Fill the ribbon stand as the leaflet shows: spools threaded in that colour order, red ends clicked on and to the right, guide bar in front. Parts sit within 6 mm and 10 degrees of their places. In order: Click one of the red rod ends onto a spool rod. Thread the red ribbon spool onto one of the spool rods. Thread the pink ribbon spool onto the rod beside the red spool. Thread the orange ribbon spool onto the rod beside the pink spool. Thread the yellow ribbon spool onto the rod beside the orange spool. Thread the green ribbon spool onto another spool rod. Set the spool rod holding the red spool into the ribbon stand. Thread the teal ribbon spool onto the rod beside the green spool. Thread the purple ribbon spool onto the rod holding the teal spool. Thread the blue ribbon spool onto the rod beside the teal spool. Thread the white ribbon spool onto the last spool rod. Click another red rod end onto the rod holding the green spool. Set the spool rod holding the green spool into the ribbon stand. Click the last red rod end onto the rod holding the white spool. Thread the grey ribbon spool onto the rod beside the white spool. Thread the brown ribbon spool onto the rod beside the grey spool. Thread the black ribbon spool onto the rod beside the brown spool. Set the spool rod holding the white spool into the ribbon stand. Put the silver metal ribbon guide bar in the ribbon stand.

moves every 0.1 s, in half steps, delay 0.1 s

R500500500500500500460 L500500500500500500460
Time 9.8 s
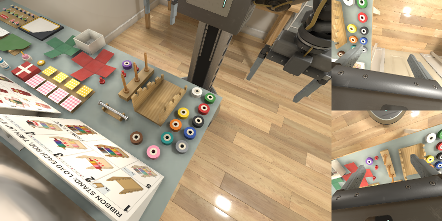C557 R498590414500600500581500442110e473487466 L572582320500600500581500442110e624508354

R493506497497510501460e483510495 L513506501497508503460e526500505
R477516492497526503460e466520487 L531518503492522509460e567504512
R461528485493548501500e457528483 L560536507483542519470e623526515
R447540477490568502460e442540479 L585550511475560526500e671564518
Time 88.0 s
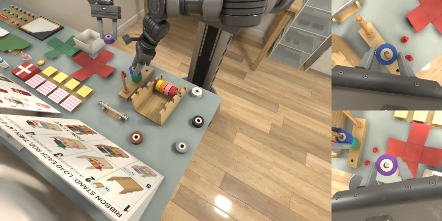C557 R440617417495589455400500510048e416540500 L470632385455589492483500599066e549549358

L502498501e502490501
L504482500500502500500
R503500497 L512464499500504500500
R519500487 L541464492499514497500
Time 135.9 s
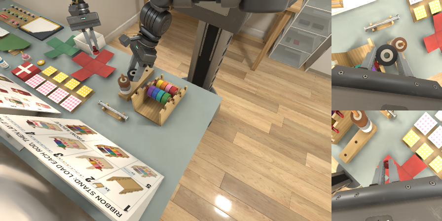C557 R429617399519589459409500458010e416541489 L471616363459589481458500591047e557538355

L448494523
L468496514
L484498506
L495500502
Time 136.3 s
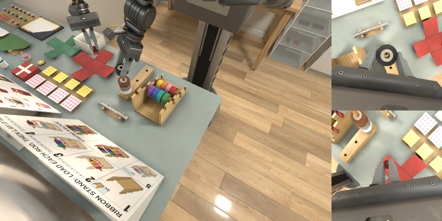C557 R429617399519589459409500458010e416542489 L460615368459589481458500591047e546540364

hold
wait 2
L500510500
L500522500
L500532500
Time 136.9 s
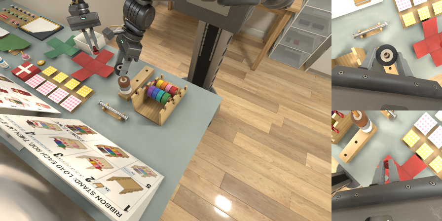C557 R430617399519589459409500458010e416542489 L460617368459589481458500591047e546541364

L498534499
L500540500
L500540500e494520499
L502526501
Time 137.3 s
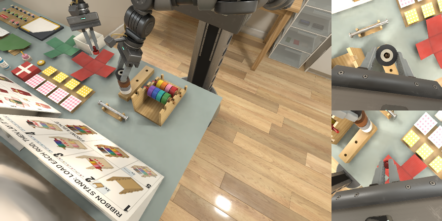C557 R429617399519589459409500458010e416542489 L460624368459589481458500591047e544546363

hold
L502502501
hold
hold
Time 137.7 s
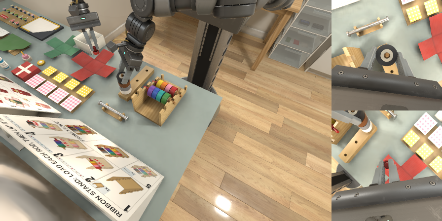C557 R429617399519589459409500458010e416542489 L460627368459589481458500591047e544546363

L500498500500500500519
hold
hold
hold
hold
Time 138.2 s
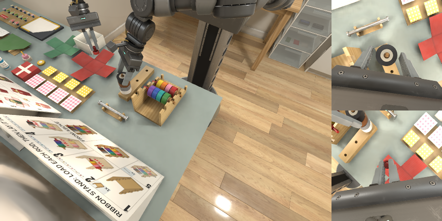C557 R429617399519589459409500458010e416542489 L460627368459589481458500591066e544546363

hold
L501490498
L503472497
R510498493 L520458485
R527496479 L548456464
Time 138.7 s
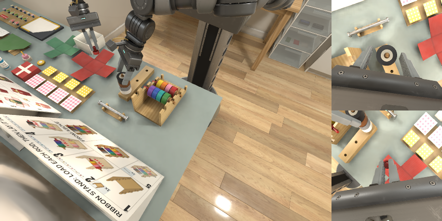C557 R429617399519589459409500458010e416541488 L460623367459589481458500591066e546543362

R549494458 L574462441
R571492437 L593472427
R585490426 L602478418
R586490424 L603484419
